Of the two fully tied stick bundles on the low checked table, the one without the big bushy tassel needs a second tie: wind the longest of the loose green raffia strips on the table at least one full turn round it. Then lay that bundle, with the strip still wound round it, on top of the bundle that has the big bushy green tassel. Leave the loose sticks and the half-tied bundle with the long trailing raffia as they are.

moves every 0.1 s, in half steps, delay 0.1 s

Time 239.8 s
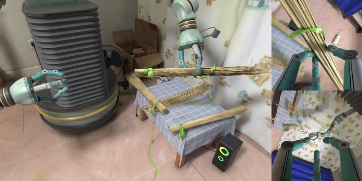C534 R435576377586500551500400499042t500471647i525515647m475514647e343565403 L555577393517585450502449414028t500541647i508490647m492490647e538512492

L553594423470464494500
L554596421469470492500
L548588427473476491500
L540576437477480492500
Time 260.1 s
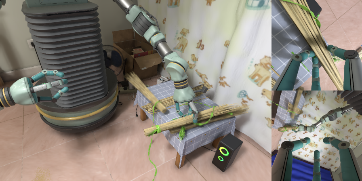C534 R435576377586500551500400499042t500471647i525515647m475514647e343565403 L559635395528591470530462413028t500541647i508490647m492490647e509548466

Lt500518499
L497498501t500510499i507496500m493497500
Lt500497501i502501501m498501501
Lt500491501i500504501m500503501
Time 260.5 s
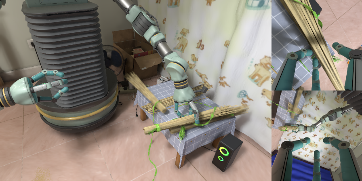C534 R435576377586500551500400499042t500471647i525515647m475514647e343565403 L559635396528591470530462413051t500557646i516486646m484486646e509548466

Lt500491501m501504501
Li499503500m501503500
hold
Lt500499500
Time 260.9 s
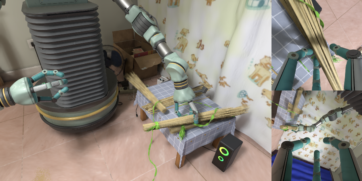C534 R435576377586500551500400499042t500471647i525515647m475514647e343565403 L559636395528591470530462413043t500548647i517489647m483489647e509548466

Lm500502499
Lm501503499
Lm501503499
hold
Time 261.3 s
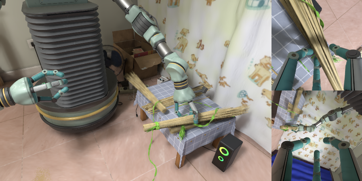C534 R435576377586500551500400499042t500471647i525515647m475514647e343565403 L559636395528591470530462413041t500547647i517490647m484490647e509548466

hold
Lm501500500
L497492503t500499499m500499500
Lt500498499m500498500
Lt500499500
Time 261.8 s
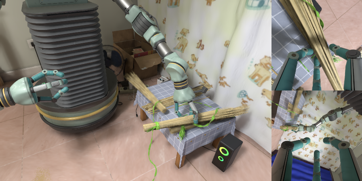C534 R435576377586500551500400499042t500471647i525515647m475514647e343565403 L559635395528591470530462413041t500547647i517490647m484490647e509548466

hold
L499496504m500501500
hold
Lt500501500
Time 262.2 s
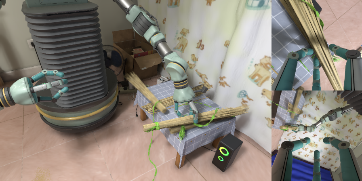C534 R435576377586500551500400499042t500471647i525515647m475514647e343565403 L559635396528591470530462413041t500547647i517490647m484489647e509549466

Lt500504500
Lt500505500
Lt500502500
Lt500499500
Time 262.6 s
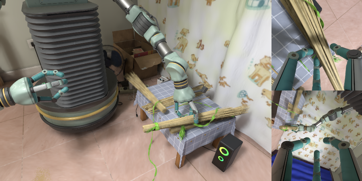C534 R435576377586500551500400499042t500471647i525515647m475514647e343565403 L559635396528591470530462413044t500551647i517490647m484490647e509549467

hold
hold
hold
hold
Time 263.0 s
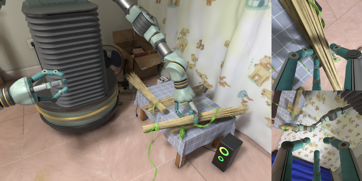C534 R435576377586500551500400499042t500471647i525515647m475514647e343565403 L559635396528591470530462413043t500549647i517490647m484490647e509549467

hold
hold
Lt500503500i505498500m495498500
hold
Lt500503500
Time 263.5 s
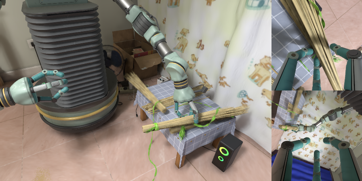C534 R435576377586500551500400499042t500471647i525515647m475514647e343565403 L559635396528591470530462413046t500550647i518489647m482489647e509549467

hold
hold
hold
hold
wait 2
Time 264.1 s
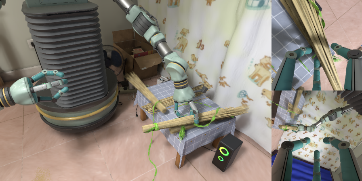C534 R435576377586500551500400499042t500471647i525515647m475514647e343565403 L559635396528591470530462413052t500552647i521488647m479488647e509549467

Lt500504500i506496500m493496500
hold
hold
hold
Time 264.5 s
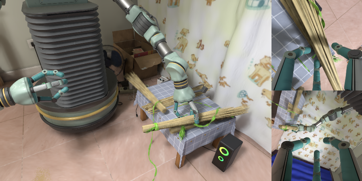C534 R435576377586500551500400499042t500471647i525515647m475514647e343565403 L559635396528591470530462413060t500555647i525485647m475485647e509549467

hold
hold
hold
hold
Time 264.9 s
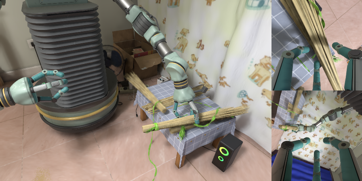C534 R435576377586500551500400499042t500471647i525515647m475514647e343565403 L559635396528591470530462413064t500556647i527484647m472484647e509549467

hold
L494484504
L490470509
L486454516
L482442523e560478566
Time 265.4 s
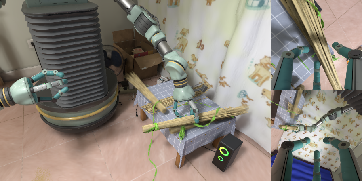C534 R435576377586500551500400499042t500471647i525515647m475514647e343565403 L558633396528591470530462413064t500556647i527484647m472484647e511549469

L477428530
L473416535
L471410543
L471406543
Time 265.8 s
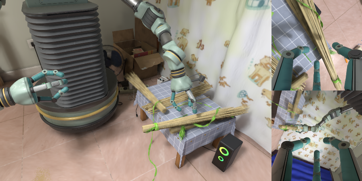C534 R435576377586500551500400499042t500471647i525515647m475514647e343565403 L555622401529591470530462413064t500556647i527484647m472484647e521545481

L473404544
L474406540
L478420535
L483438526
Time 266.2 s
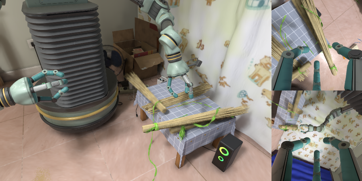C534 R435576377586500551500400499042t500471647i525515647m475514647e343565403 L551608407528591470530461413064t500556647i527484647m472484647e529537492

L488462517
L495478509
hold
hold
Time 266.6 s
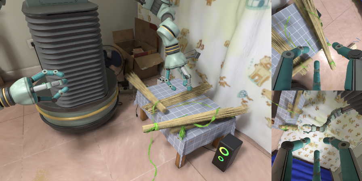C534 R435576377586500551500400499042t500471647i525515647m475514647e343565403 L549602410528591470530462413064t500556647i527484647m472484647e532533497

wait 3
L500498500
L501498498
hold
hold
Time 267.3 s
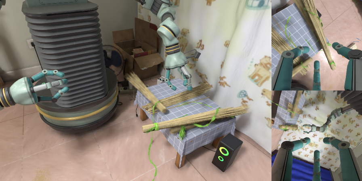C534 R435576377586500551500400499042t500471647i525515647m475514647e343565403 L549602410528591470530462413064t500556647i527484647m472484647e532533497

hold
hold
hold
hold
hold
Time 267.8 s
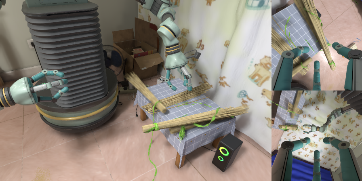C534 R435576377586500551500400499042t500471647i525515647m475514647e343565403 L549602410528591470530462413064t500556647i527484647m472484647e532533496

hold
hold
hold
hold
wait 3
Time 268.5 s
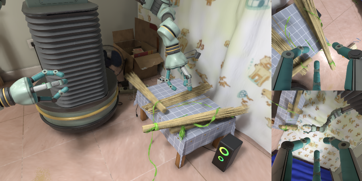C534 R435576377586500551500400499042t500471647i525515647m475514647e343565403 L549602410528591470530462413064t500556647i527484647m472484647e532533496

hold
hold
hold
hold
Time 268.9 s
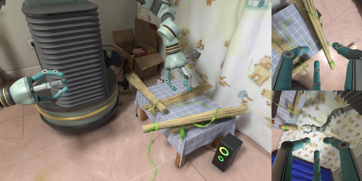C534 R435576377586500551500400499042t500471647i525515647m475514647e343565403 L549602410528591470530462413064t500556647i527484647m472484647e532533496

done
